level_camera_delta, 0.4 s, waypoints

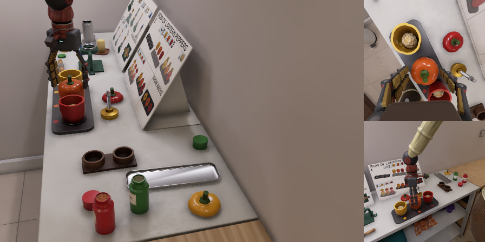R -351 536 1108, 0 100 0, 98 0 -17, 91. Camera 630, 2 52 85, 100 -4 0

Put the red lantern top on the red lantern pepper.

R512460506501501500500
